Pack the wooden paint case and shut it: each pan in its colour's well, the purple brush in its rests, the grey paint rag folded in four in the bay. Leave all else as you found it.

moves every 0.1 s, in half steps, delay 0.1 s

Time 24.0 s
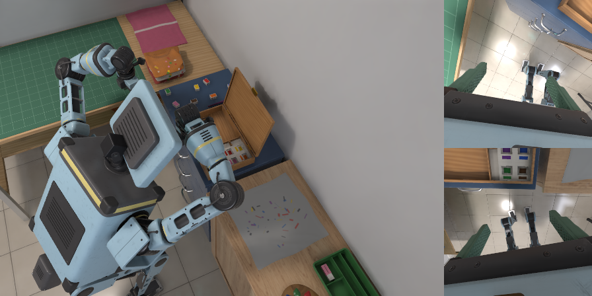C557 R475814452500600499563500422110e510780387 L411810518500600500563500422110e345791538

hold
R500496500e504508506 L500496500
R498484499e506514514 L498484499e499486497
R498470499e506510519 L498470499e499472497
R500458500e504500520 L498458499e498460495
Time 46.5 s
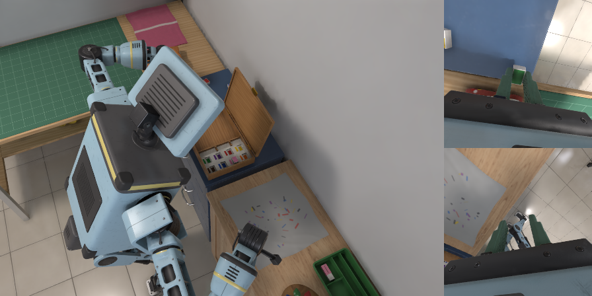C557 R528823347500600500474500403040e484790286 L439853572500600500408500460020e364788553

L540476427
L546490412
L548498406
L550502405
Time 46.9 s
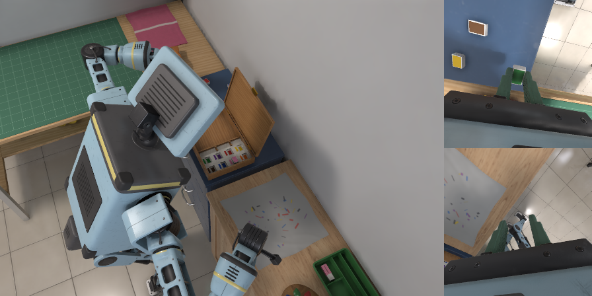C557 R528823347500600500474500403040e484790286 L447847557500600500408500460020e369788555

L550500405
L550500407
L551500406498500499500e586500522
L550500405e595498517
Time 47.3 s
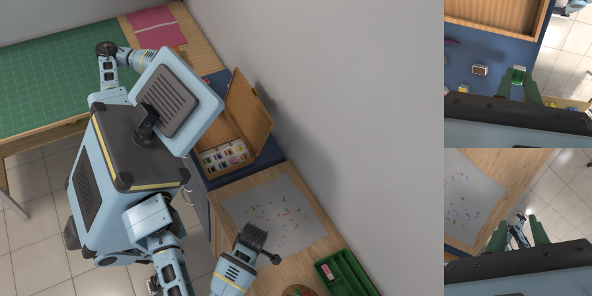C557 R528823347500600500474500403040e484790286 L457847536500600500408500460020e384790561

L550500405e607498511
L548502403498498499500
L548498406
L550500405
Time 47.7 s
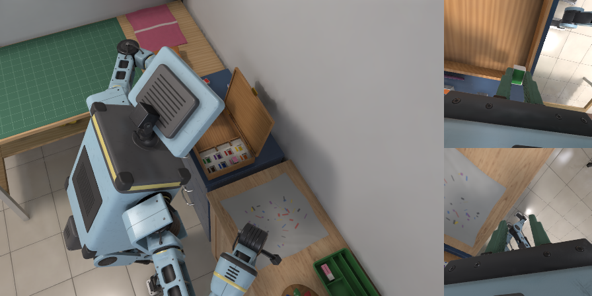C557 R528823347500600500474500403040e485790286 L468847515500600500409500459020e407789563

L550500405
L550500407e618500464
L548500406e615498454
L548500406e609500445
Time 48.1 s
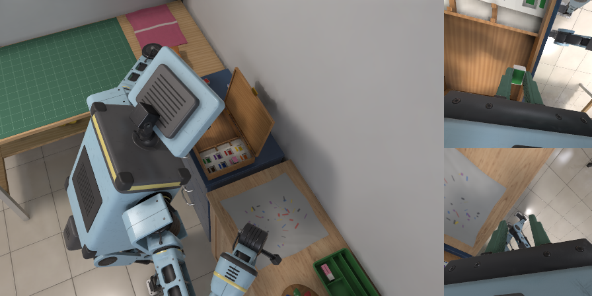C557 R528823347500600500474500403040e484790286 L479847494500600500409500459020e434790558

L547502408e600504440
L540510420e581508443
L531522436
L521530463
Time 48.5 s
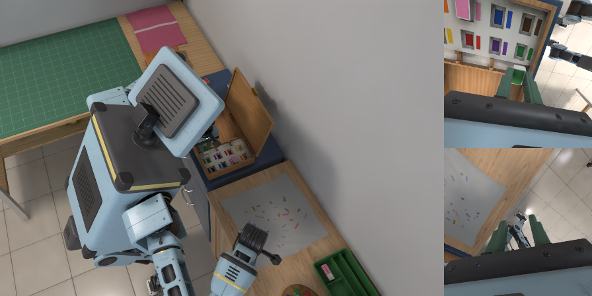C557 R528823346500600500474500403040e484790286 L488848474499600500409500459020e457791545

L508534486
L501522496
hold
L500500500
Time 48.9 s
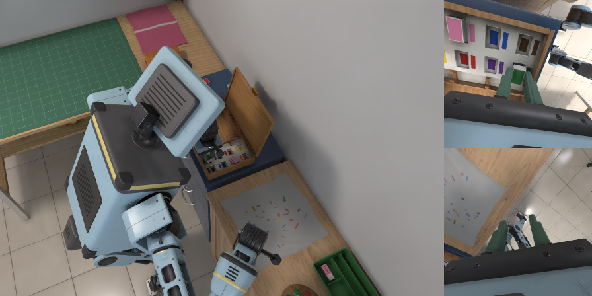C557 R528823347500600500474500403040e484790286 L491854469500600500409500459020e461795540

hold
hold
L500502503500498500500
L500506503
L499506502
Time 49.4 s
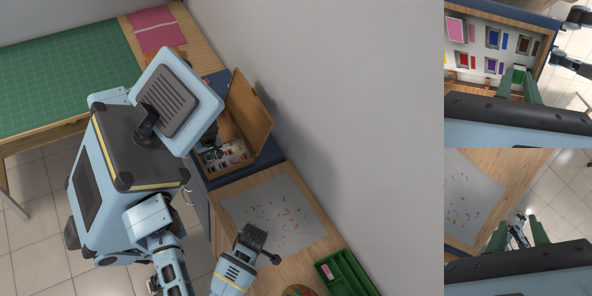C557 R528823347500600500474500403040e484790286 L491854469500600500409500459020e461795540

L500506500
L500508500
L500510500
L500510500
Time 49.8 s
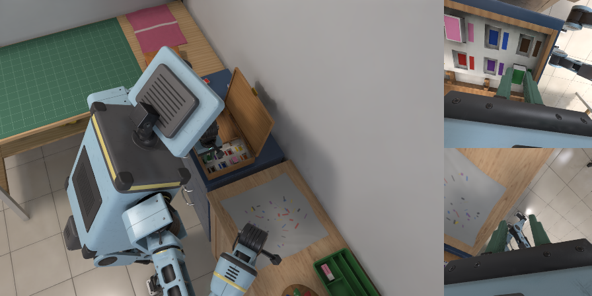C557 R528823347500600500474500403040e484790286 L491856469500600500409500458020e461796540

L500510500
hold
hold
L500500500
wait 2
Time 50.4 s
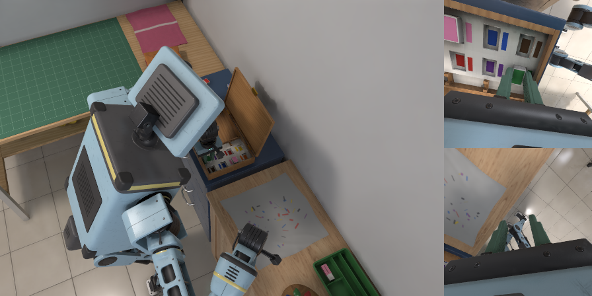C557 R528823347500600500474500403040e484790286 L491857469500600500409500458020e461797540

hold
hold
L500500500500500500510
L500500500500500500508
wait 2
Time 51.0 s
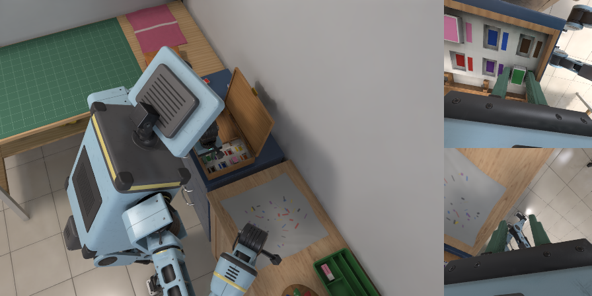C557 R528823347500600500474500403040e484790286 L491857469500600500409500458028e461797540

L500490503
L499472504
L499464522500498500500
L497466553500496500500
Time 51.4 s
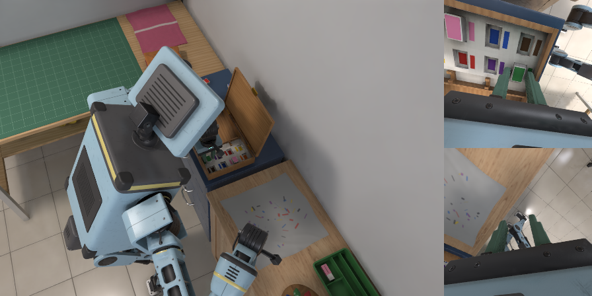C557 R528823347500600500474500403040e484790286 L491854469500600500409500458028e460795541

L497476580500494500500
L495490596500494500500
L496498602500494500500
L494500604500494500500e417490543
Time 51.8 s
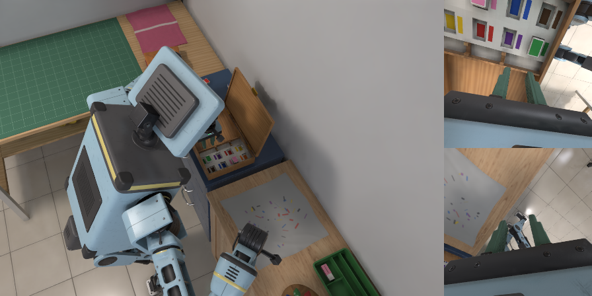C557 R528823347500600500474500403040e484790286 L491849485500600500411500455028e448792551

L494500604502494501500
L496500602502494501500
L494500604500494500500
L494500604500494500500
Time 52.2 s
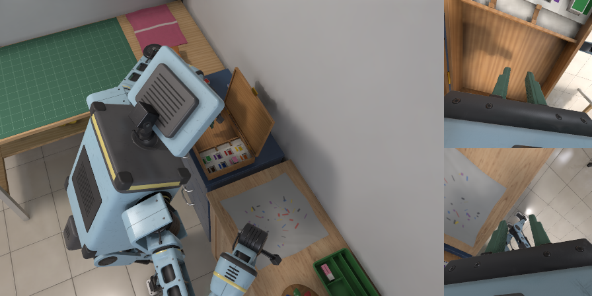C557 R528823347500600500474500403040e484789286 L490849508500600500413500451028e430791559

L494500604502494501500
L496500605502494501500
L496500605501494498500e454492508
L494500604501494498500e464492505
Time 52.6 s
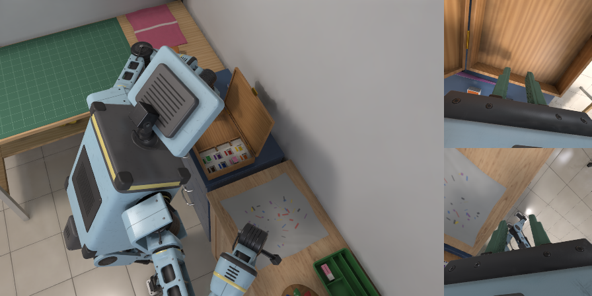C557 R528823347500600500474500403040e484789286 L489849532500600499415499447028e417791562

L494500604502494501500e472496504
L494500604502494501500e479500502
L494500604500494500500e484502501
L494500604500494500500e494496501
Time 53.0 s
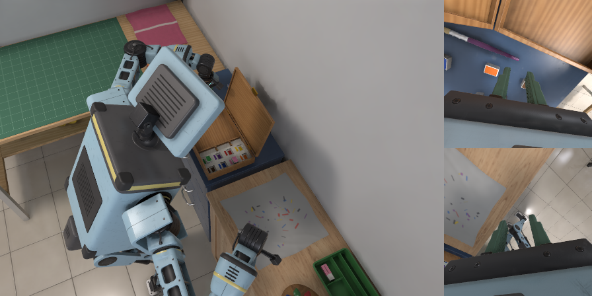C557 R528823347500600500474500403040e484790286 L488849555500600499418499443028e411790563

L494502604502494501500
L497500603503494500500
L496508592503494500500
L496518575501494498500
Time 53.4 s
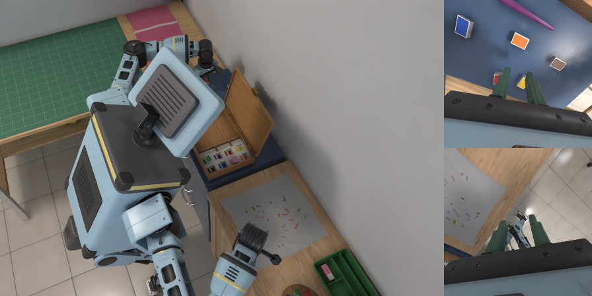C557 R528823346500600500474500403040e484790286 L487849578500600499420499439028e411790563

L499528552
L501536526
L500530507502500501500
L502514501
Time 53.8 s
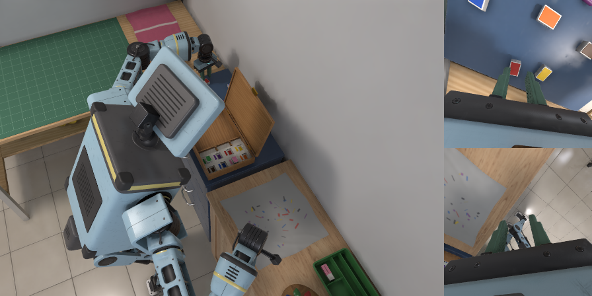C557 R528823347500600500474500403040e484790286 L487855590500600499422500437028e414793563

hold
hold
hold
L502512504500502500509
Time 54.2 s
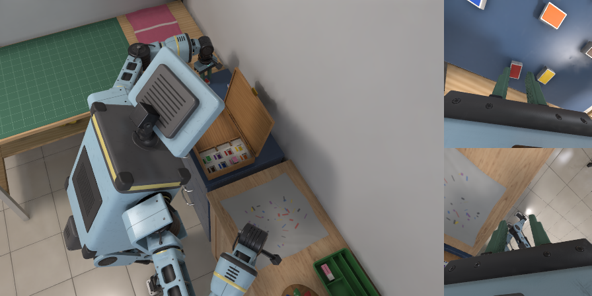C557 R528823347500600500474500403040e484790286 L487857590500600500422500437028e415793562

L505524506
L505526504
L502522501
L500512500
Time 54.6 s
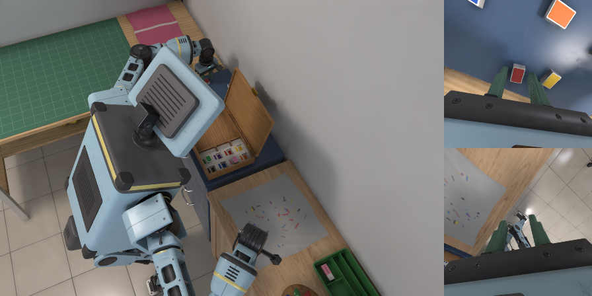C557 R528823347500600500474500403040e484790286 L488861591500600500422500438037e416795562

hold
L500500500
L500500500
L500500500500500500462
hold
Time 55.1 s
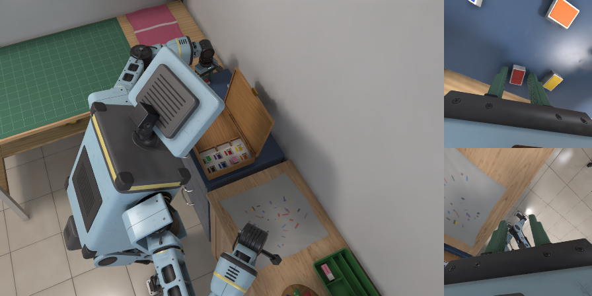C557 R528823347500600500474500403040e484790286 L487862591500600500422500438037e416795562

hold
hold
L500496500
L500476500e499484502
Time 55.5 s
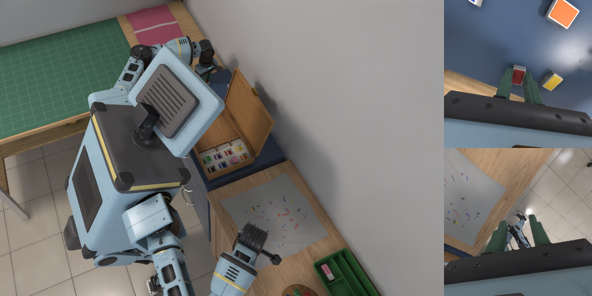C557 R528823347500600500474500403040e484790286 L487862591500600500422500438020e416795562

L501452498
L500440490
L501444476500502500500
L504460445500504500500
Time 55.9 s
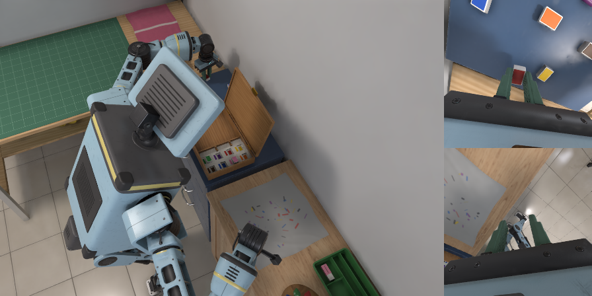C557 R528823347500600500474500403040e484790286 L488852589500600500421500438020e415792562

L508476416500506500500
L508490400499506502500
L508496396497506500500e497494500
L510500394498506499500e503494500
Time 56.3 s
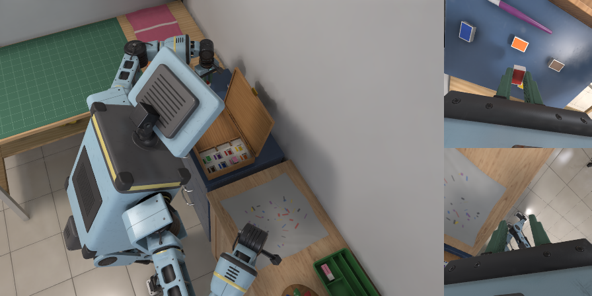C557 R528823346500600500474500403040e484790286 L489847571500600500419500442020e412790563

L510502394500506500500e508498499
L512502394499506502500e524500498
L518500396497506500500
L524500398498506499500
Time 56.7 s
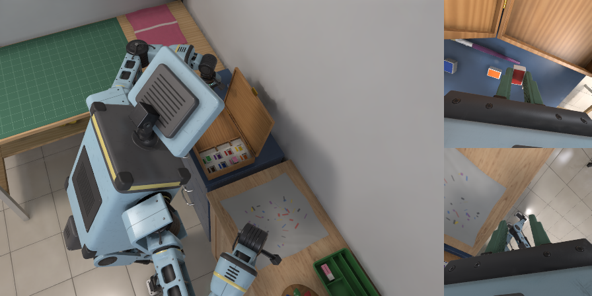C557 R528824347500600500474500403040e484790286 L491847547500600500416500445020e414789563

L530500397500508500500
L532500399500508500500
L534500398498506499500e570498480
L536500402497506500500e574494475
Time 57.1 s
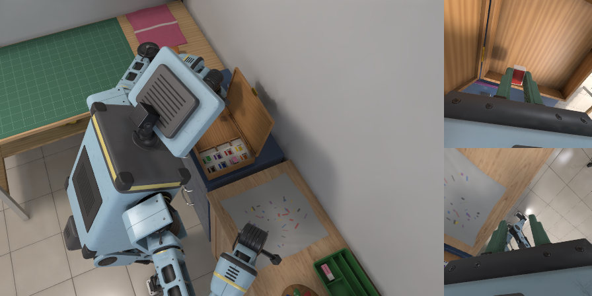C557 R528823347500600500474500403040e485790286 L497847525500600500413500450020e426790560

L539500402500506500500
L542500401500506500500
L541500403498506499500
L541500403498506499500
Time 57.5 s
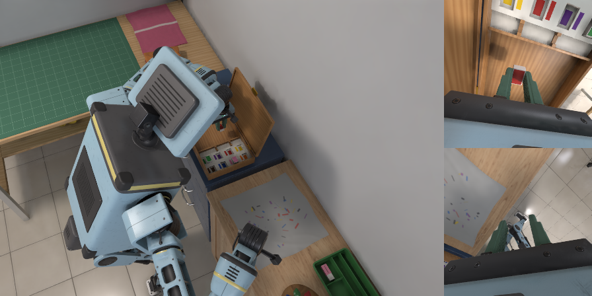C557 R528823347500600500474500403040e484790286 L506847503500600500411500454020e444790553

L538504406500506500500e577500445
L534512418500506500500e564500448
L527520435
L516530462498502499500
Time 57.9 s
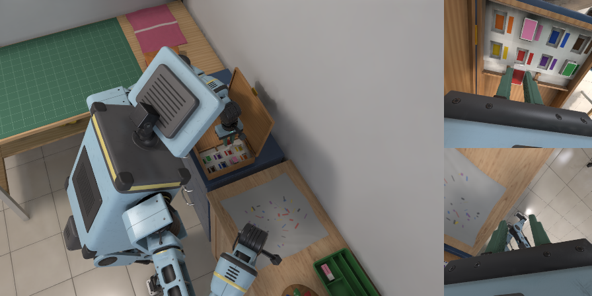C557 R528823346500600500474500403040e484790286 L514849483500600500409500458020e460791542

L506534485
L501522496
hold
L500500500500502500500
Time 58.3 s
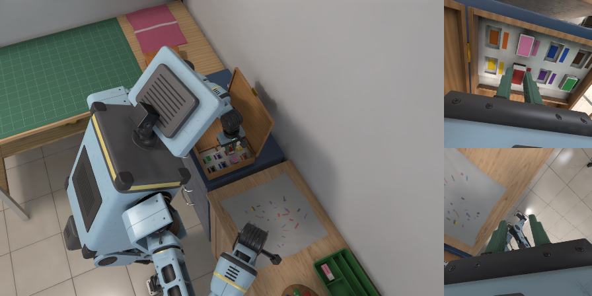C557 R528823347500600500474500403040e484790286 L515854480500600500409500458020e464794538

hold
L500500500500500500500
hold
L500502500
L500504500
L500506500
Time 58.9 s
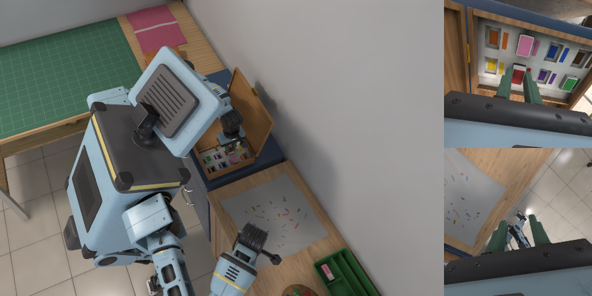C557 R528823347500600500474500403040e484790286 L515855480500600500409500459020e464795538

L500506500
L500506500
L500508500
L500510500
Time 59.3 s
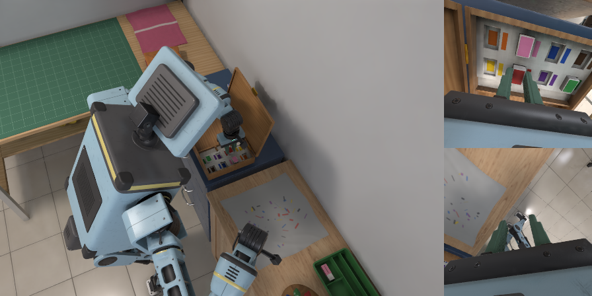C557 R528823347500600500474500403040e484790286 L515856480500600500409500459020e464795538

L500510500
hold
hold
L500500500
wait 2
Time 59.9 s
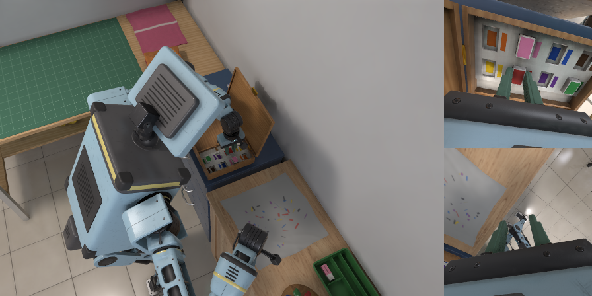C557 R528823347500600500474500403040e484790286 L515857479500600500409500459020e464796538

hold
L500500500500500500510
L500500500500500500508
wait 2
L500498500
L499482504
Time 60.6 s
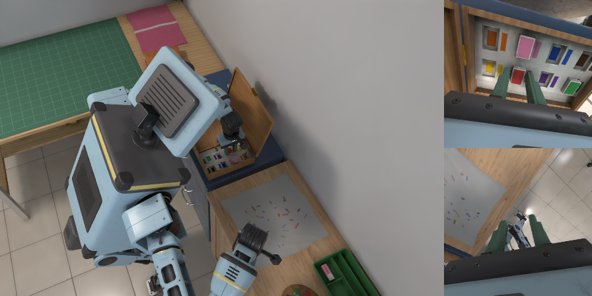C557 R528823347500600500474500403040e484790286 L515857479500600500409500459028e464796538

L496464512
L486462535
L475468559
L467482580500502500500
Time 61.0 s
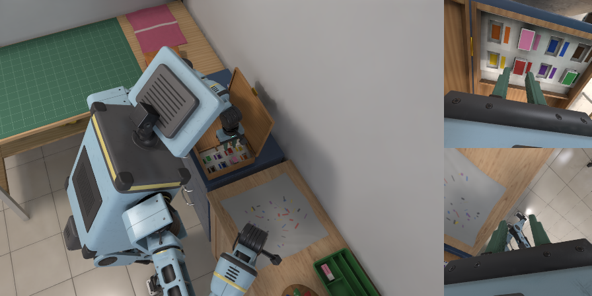C557 R528823346500600500474500403040e484790286 L514851483500600500409500459028e461793541

L462494589e431490551
L460500593502502501500e425490549
L459498594500504500500e422494544
L460500595
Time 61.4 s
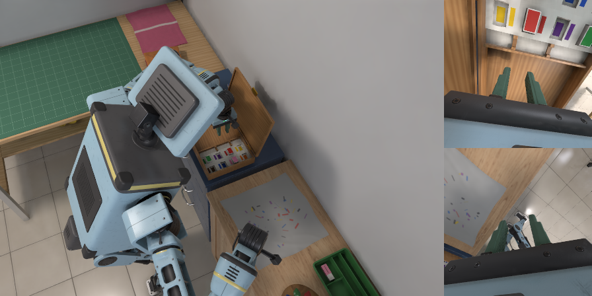C557 R528823347500600500474500403040e484790286 L506849502500600500408500460028e446791552

L460502595502502501500
L460500595502502501500
L460500593
L460500593500502500500
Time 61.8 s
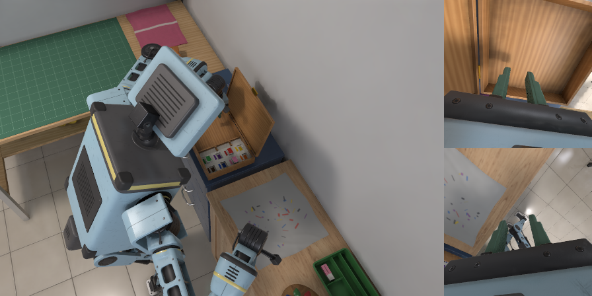C557 R528823347500600500474500403040e484790286 L497849524500600500407500462028e428791560

L460500595e436492512
L460500595502502501500e441492508
L459500597502504501500e442494507
L459500594
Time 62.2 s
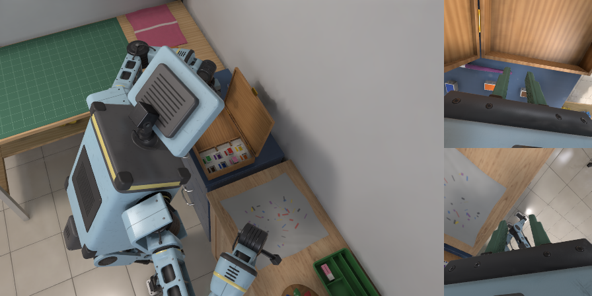C557 R528823347500600500474500403040e484789286 L489849545500600500407500464028e413790563

L460498593500502500500
L462500594
L461506591502502501500
L467514577
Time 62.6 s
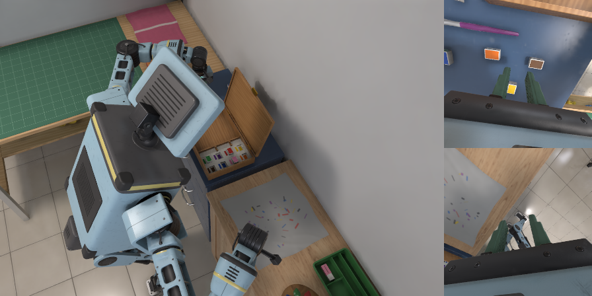C557 R528823347500600500474500403040e484790286 L480849566500600499406500466028e402790563

L477524558500502500500
L486532535
L495536514
L499524502
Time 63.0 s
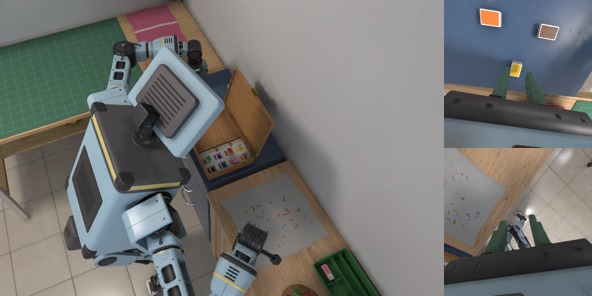C557 R528823347500600500474500403040e484790286 L475854579500600499406500467028e399792563

hold
hold
hold
L502512504500500500509
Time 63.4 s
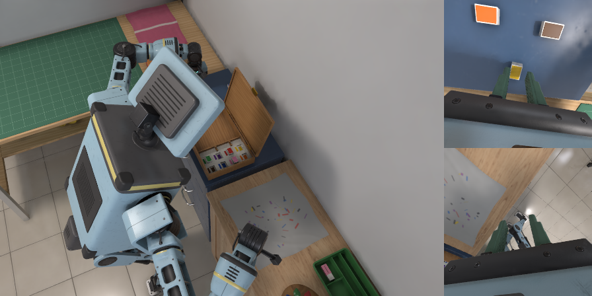C557 R528823347500600500474500403040e484790286 L474857579500600500406500467028e399792563

L504524505
L502526504e507500500
L500522503
hold
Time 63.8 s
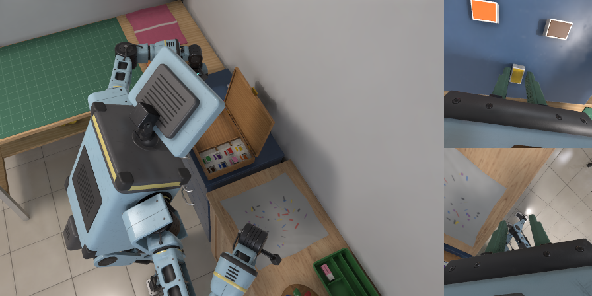C557 R528823347500600500474500403040e484790286 L475861580500600500406500467028e400793563

L500504500
hold
hold
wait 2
L500500500500500500462
